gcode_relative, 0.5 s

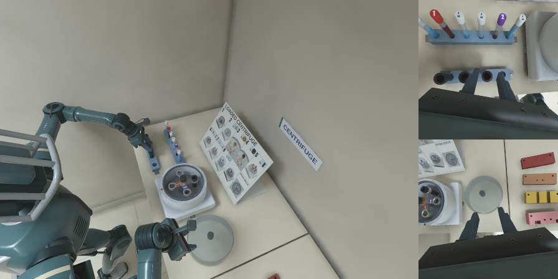R 409 -263 250, 50 0 -87, -1 -100 0, 43. L 481 296 109, 43 -19 -88, -39 -92 0, 39. Base. Camera 300 -518 1050, 37 55 -75, 85 -52 3

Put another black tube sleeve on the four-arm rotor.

T2 G91 G1 X-1.4 Y0.0 Z-25.8
